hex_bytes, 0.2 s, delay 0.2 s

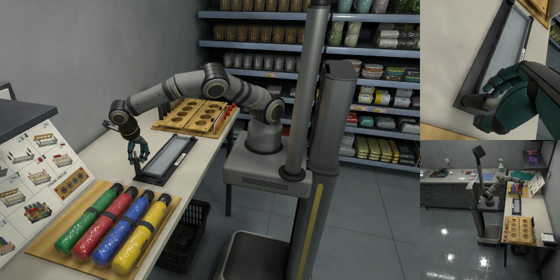R -283 586 857, -20 94 -27, 56 34 76, 34, tips 9 17 104, 19 64 105, 4 63 105. Base. Camera 1524, -1 51 86, 100 2 0

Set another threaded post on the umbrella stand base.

8467D96937EB7F278F93B800800800800800800800800800800800800
